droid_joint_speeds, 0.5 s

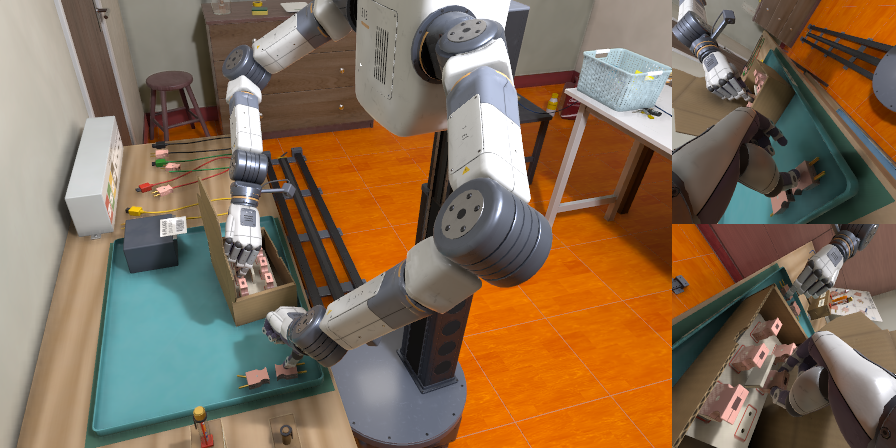R joints 51 32 -97 102 28 -30 -4, 439 16 64, 40 3 -92, 0 100 4, 8, tips 15 30 124, 16 61 125, 6 46 63, -10 43 56, -22 42 51. L joints 65 62 -121 95 -16 23 35, 401 250 38, 29 -17 -94, 14 98 -14, 23, tips 15 -21 124, 15 -73 125, 6 -44 74, -10 -40 66, -21 -39 59. Torso joints 843. Base. Camera 540 865 792, -29 -75 -59, -94 35 1

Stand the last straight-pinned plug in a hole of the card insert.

[0.00, 0.00, 0.00, -0.01, 0.01, 0.00, 0.00, 0.90, -0.002, -0.034, 0.009, -0.006, 0.038, 0.012, 0.000, 0.000, 0.000, 0.000, 0.000, 0.000, 0.000, 0.000, 0.000, -0.03, -0.02, 0.02, -0.03, 0.02, 0.01, -0.02, 0.77, 0.000, 0.000, 0.000, 0.000, 0.000, 0.000, 0.000, 0.000, 0.000, 0.000, 0.000, 0.000, 0.000, 0.000, 0.000, 0.000, 0.000, 0.000, 0.000]
